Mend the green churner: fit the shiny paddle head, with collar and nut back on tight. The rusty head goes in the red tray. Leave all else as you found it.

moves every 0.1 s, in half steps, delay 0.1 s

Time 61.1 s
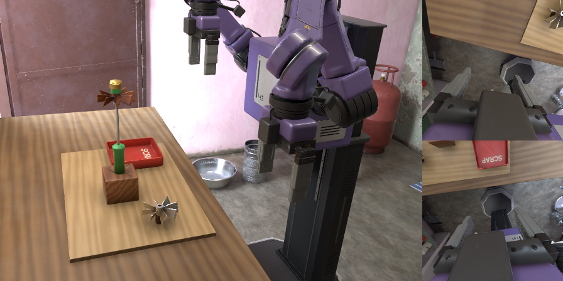C524 R500570509500600500460500592094e490526592 L537593408500600500460500592094e557514486

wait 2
R500502500e496494501 L500502500e497492497
Re491488502 Le493482495
Re488480502 Le491474492
Re486476501 Le490468490
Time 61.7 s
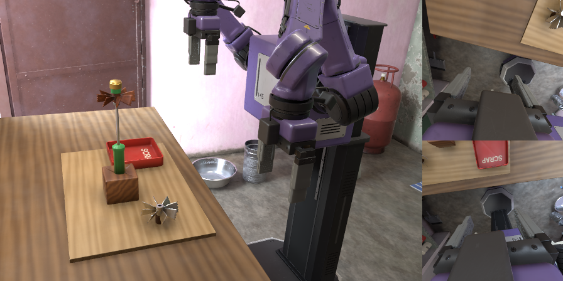C524 R500570509500600500460500592094e489524592 L537593408500600500460500592094e556511485

Re484474500 Le488464489
Re484472500 Le487462487
R500500500e484472500 Le488464489
Re487476500 Le490468490
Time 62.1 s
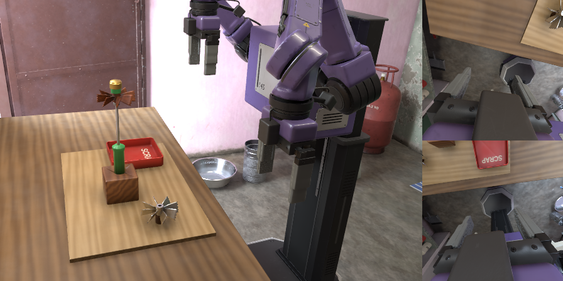C524 R499570509500600500460500592094e486519592 L537593408500600500460500592094e554505483

R500498500e490480500 L500498500e491474492
Re494486499 Le493482495
hold
hold
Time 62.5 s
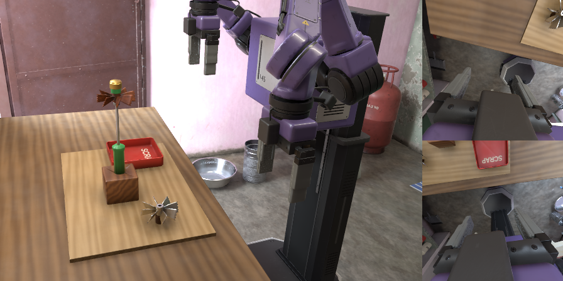C524 R499570509500600500460500592094e485517592 L537593408500600500460500592094e553501482

hold
hold
B501500499
B508500490
B519500475
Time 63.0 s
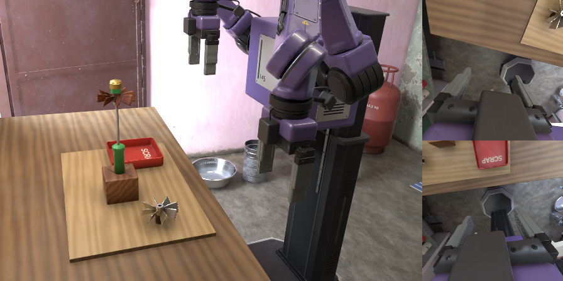C524 R499570509500600500461500592094e484517592 L536593408500600500461500592094e551501482

R496502501 B526499464
L488502502 B524499467
B513500483
R507496502 L507496502
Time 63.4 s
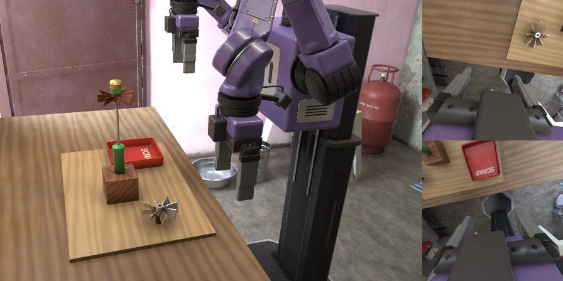C524 R485571513501600500469500595094e480517597 L513594409501600500469500595094e537501481

hold
hold
L497502500
hold
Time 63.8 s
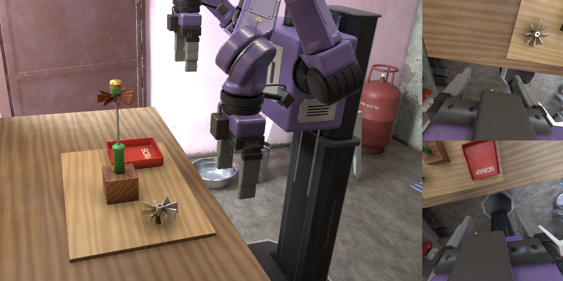C524 R489569513500600500468500595094e480517597 L517593409500600500468500595094e538501481

hold
hold
hold
hold
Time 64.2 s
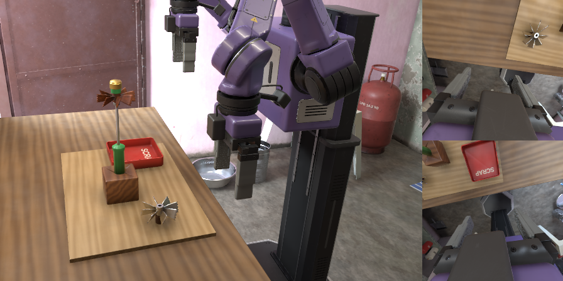C524 R488570513500600500468500595094e480517597 L516593409500600500468500595094e538501481

hold
R493508490497498506466 L493496504500510500460
R489516474493496513500 L490490510500524500500
R480532453488492522500 L480482517500546500500
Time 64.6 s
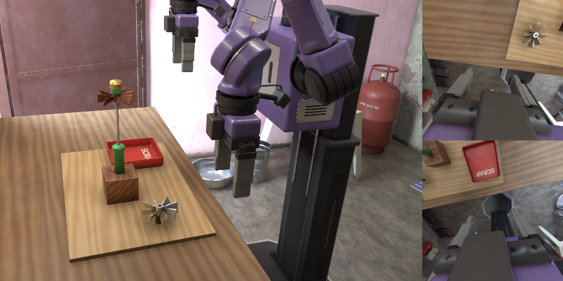C524 R487571511497600498467501594060e480517596 L515592410500600500474500596055e539501482

R470542434482490531500 L470474523500566500500
R462552420479488539500 L455466532500590500500e529486511
R460556411476486542500 L447458537500608500500e534484509
R460558409476486545500 L441452543500622500500e537484504
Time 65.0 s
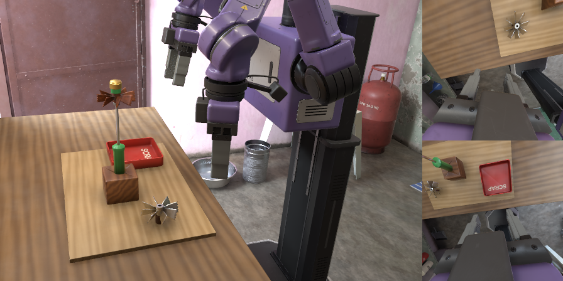C524 R482578500479597488462503592060e480518590 L510588414500600500515500599054e542499483

R460556406475484543500 L440450544500628500500e540482495
R460556406475484546500 L438450545500630500500e540484487
R460554406474484545500 L438450545500630500500e536486480
R461552407474486545500 L438450545501630501500e532490472
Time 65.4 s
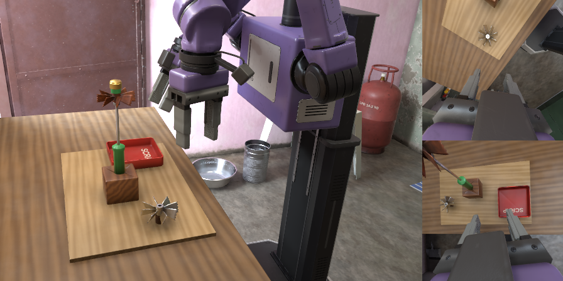C524 R474589483456585472452504588060e480520579 L499579422500600499582500558054e549496483

R462552409474486545500 L438450545503630500500e526492467
R462550411476486545500 L438450545501630499500e521496461
R465548414476486542500 L437450547500630500500e514500456
R472538430481486535500 L435454548501630501500e508502453
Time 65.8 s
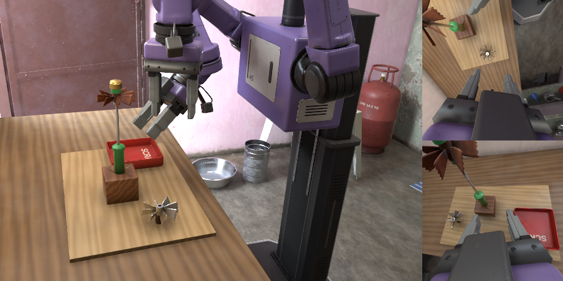C524 R467598467438566457444502583060e483524566 L487570430501600500598499479054e554494477

R480528447484490527500 L434460549501630501500e497508450
R488516467490494518500 L432466551501630501500e484512452
R492510480493496510500 L431472552500630500500
R496504490497498506500 L430482554500630500500e469526433
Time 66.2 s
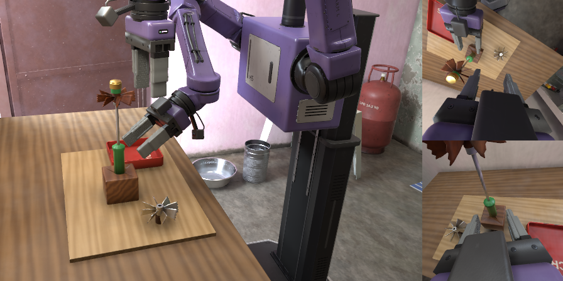C524 R464603458432551447439500579060e486531556 L474562440500600500542500409054e553496467

R497502497 L430488554500626500500e464540407
L435494548501612501500e463550400
L445496538501596501500e458554416
L458500529501572501500e463548441
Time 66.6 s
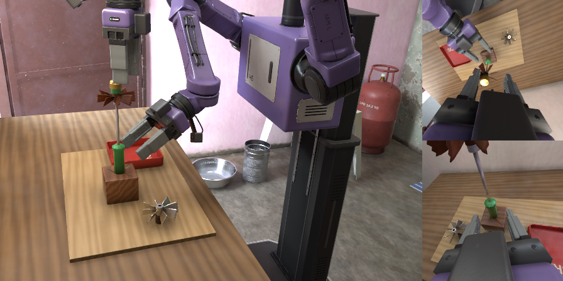C524 R463604457432550447439500579060e486531556 L462560449500600500471500404054e546504451

L471500522501552501500e470538463
L481500515501532501500e481526477
L490498510500518500500e488518484
L496500504500508500500
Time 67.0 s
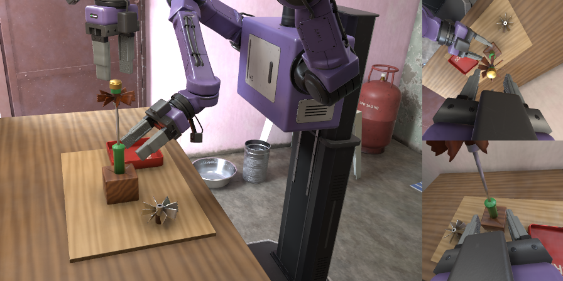C524 R463604457432550447439500579060e486531556 L458560452500600500447500415054e541510446

hold
hold
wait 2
R493504496 L501508501500500500488
R485510490 L501518501e499510487
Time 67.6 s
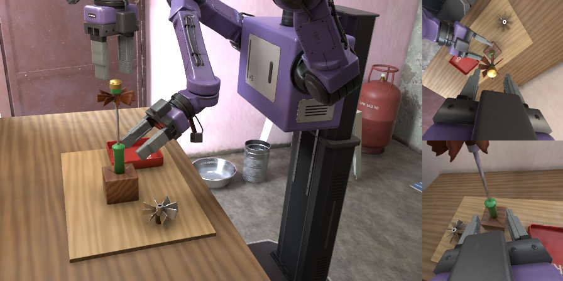C524 R463604457431550447439500579060e486531556 L457560452500600500446500416054e541511445

R475518482 L500526503e499514482
R469524477 L499526501e498516480
R469524477e489534488 L499520501e498514483
R476518481e486534494 L500516500e497512486
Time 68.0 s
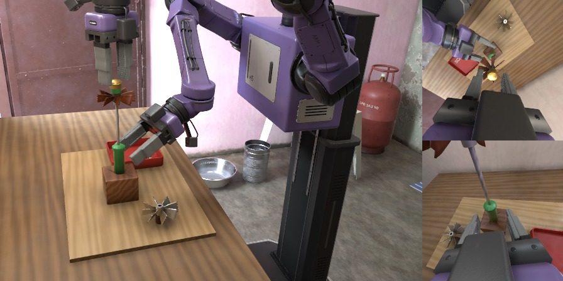C524 R459607454431550447439500579060e485536553 L457565453500600500446500416042e541513442

R483510488e486530500 Le499508490
R490506493e487524501
R494504497
hold
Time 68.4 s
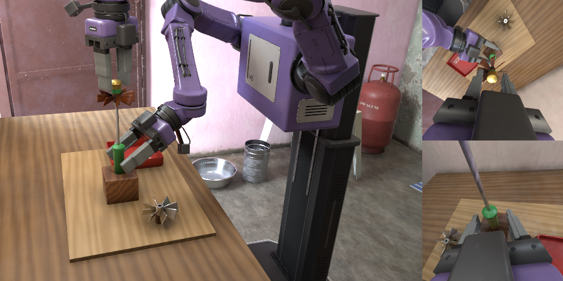C524 R456609452431550447439500579060e483540553 L457566453500600500446500416042e540514441

hold
hold
R500498500500500500460
R500498500500500500460
R500500500500500500460
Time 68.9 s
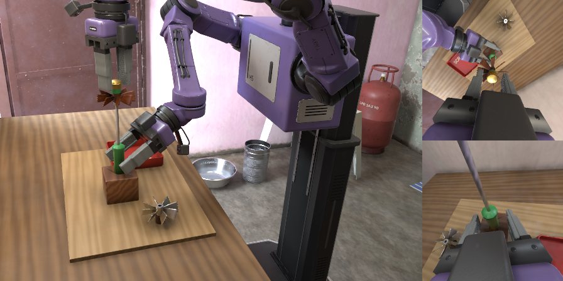C524 R456609451432550447439500579045e483541553 L457566453500600500446500416042e540514441

R500500500500500500470
hold
hold
hold
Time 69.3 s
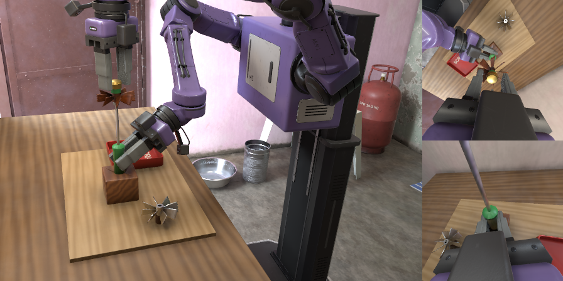C524 R456609451432550447439500579021e483541553 L457566453500600500446500416042e540514441

hold
L500500500500500500460
L500500500500500500460
L500500500500500500466
hold
L500500500500486500500e499504496
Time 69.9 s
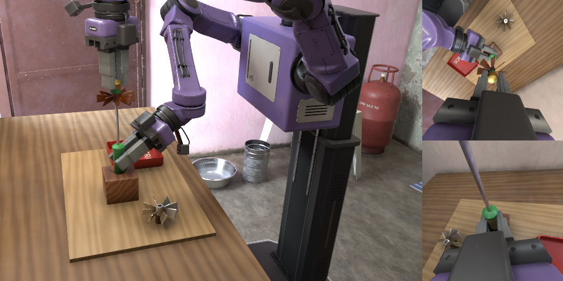C524 R456609451432550447439500579021e483541553 L457566453500600500446500416024e540514441

L501500501500462500500e500502497
L501500501500426500500
L501500501500394500500
L501500501500374500500
